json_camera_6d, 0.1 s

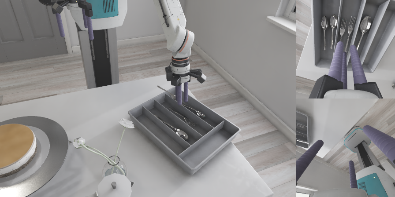R -265 -260 895, -3 76 65, -94 21 -29, 116. L 133 6 927, 9 86 51, -41 49 -77, 22. Camera 704, 3 -76 -64
{"right": {"position": [-0.265, -0.260, 0.895], "rotation": [0.352, 0.612, -0.708, -0.935, 0.205, -0.288], "gripper": 0.116}, "left": {"position": [0.133, 0.006, 0.927], "rotation": [0.908, 0.141, -0.394, -0.409, 0.494, -0.767], "gripper": 0.022}}

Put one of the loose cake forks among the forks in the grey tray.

{"right": {"position": [-0.264, -0.259, 0.895], "rotation": [0.352, 0.613, -0.707, -0.935, 0.205, -0.289], "gripper": 0.116}, "left": {"position": [0.153, 0.031, 0.921], "rotation": [0.928, 0.139, -0.345, -0.364, 0.525, -0.770], "gripper": 0.000}}
